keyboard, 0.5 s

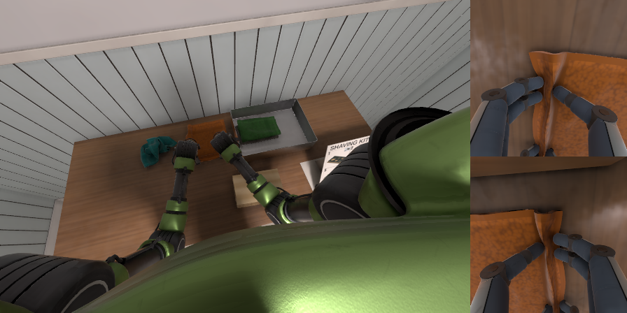R -69 818 412, 0 100 0, 24 0 -97, 12, tips 0 -15 143, 12 15 144, -12 14 144. L -208 818 376, 0 100 0, -24 0 97, 13, tips 0 15 143, 12 -15 145, -12 -16 144. Base. Camera 835, 0 90 43, 100 0 0

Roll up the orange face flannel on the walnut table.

R> z25 thumb 0 -5 1 index 0 7 0 middle 0 6 0 L> z25 thumb 0 6 2 index 0 -6 0 middle 0 -5 1
